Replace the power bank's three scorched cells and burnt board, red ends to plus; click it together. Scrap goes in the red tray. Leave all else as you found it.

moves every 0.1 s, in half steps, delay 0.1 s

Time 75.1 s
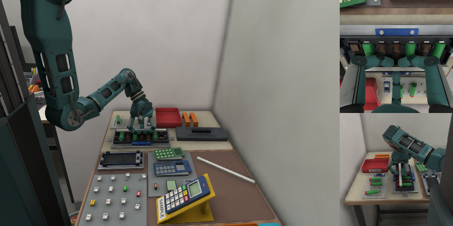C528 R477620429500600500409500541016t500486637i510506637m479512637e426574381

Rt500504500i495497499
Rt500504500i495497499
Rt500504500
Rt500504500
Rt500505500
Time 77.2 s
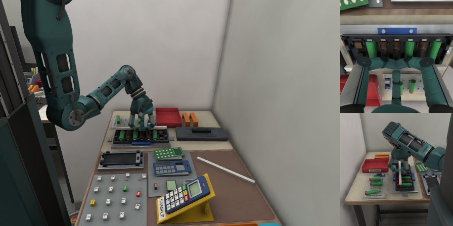C528 R477617429500600500409500541005t500493636i505503637m483510635e427574381

R507472498
R522470493500504500500
R543478488500510500500
R571492480500518500500
R593504473500524500500
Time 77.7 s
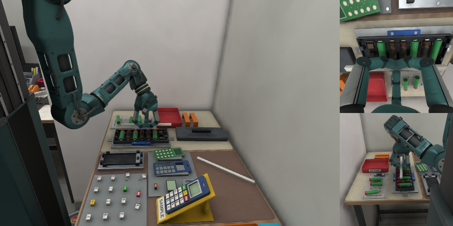C528 R486611426500600500412500548005t500493636i505503637m483510635e430574386

R603510471500526500500t500510493i485491487m512493492
R606512471500526500500t500511491i483490485m514492490
R607512470500526500500t500513490i482490483m516491489
R606512468500526500500t500513489i481489482m517490488
R605510470499526499500
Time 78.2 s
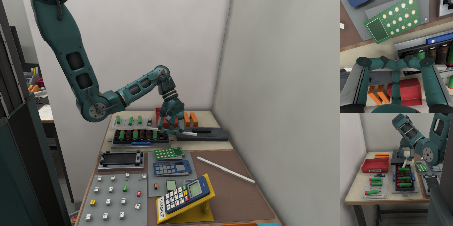C528 R516615417499600501427499569005t500493636i505503637m483510635e446571395

R606510471499526499500
R607512470499526499500
R606512468500526500500
R603510471501526499500
R599512473501526499500
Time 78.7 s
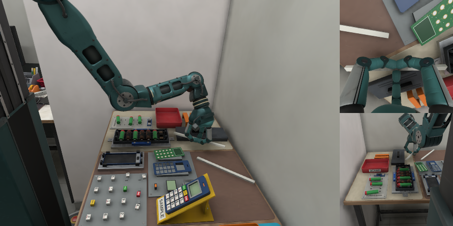C528 R543618409498600501445498584005t500493636i505503637m483510635e470561400

R578524479499520499500
R554536484499514499500
R525542493
R507538498
R497530500
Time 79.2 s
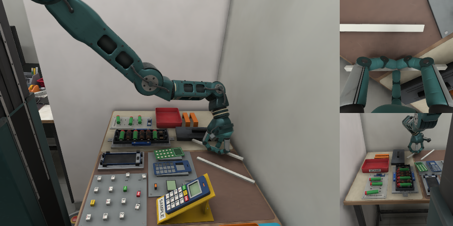C528 R553626406499600501453499588005t500493636i505503637m483510635e485549402

R497520500t500510493i485491487m512493492
R500510500t500509493i486492488m511493492
Rt500510492i485491487m512493492
Rt500511491i483490485m514492490
Rt500513490i482490483m516491489
Rm516491488
R500502500t500506494i489494489m512493492
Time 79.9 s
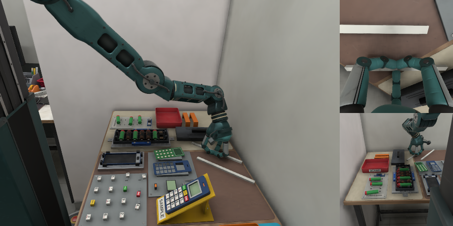C528 R553628406499600501453499588005t500493636i505503637m483510635e486549402

R500500500t500492500i504502497m503499498
Rt500485501i515509500m496502501
Rt500484502i517510500m495503501
Rt500485503i517510502m494503502
R499496501t500490501i508505501m497502501
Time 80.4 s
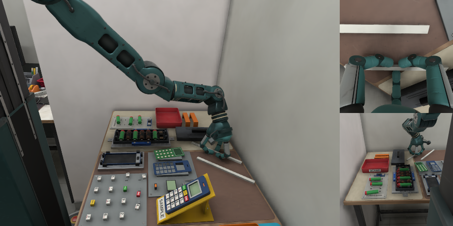C528 R553628406499600501453499588026t500480636i518510636m480512636e486549402

R500486500t500493500i502501500
R500474500t500498499i499499500
R500466500t500502500
R499466499t500503500
R500478500
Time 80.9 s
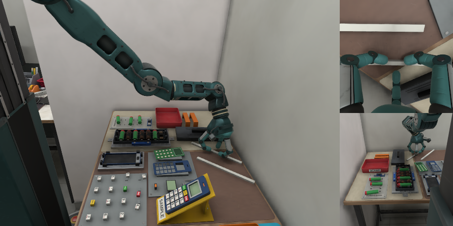C528 R553622407499600501453499588035t500473637i522513636m478513636e484551402

R500492500
hold
hold
hold
Rt500493506i506503506m494503506
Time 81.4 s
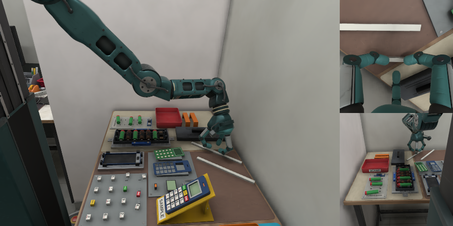C528 R553620407499600501453499588034t500475637i522513636m478513637e483551402

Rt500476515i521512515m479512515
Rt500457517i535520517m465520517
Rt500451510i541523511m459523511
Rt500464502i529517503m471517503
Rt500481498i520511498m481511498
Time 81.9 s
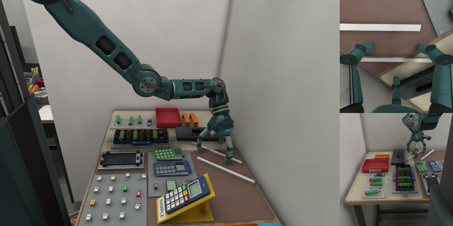C528 R553620407499600501453499588139t500420654i566538654m434538654e483551402

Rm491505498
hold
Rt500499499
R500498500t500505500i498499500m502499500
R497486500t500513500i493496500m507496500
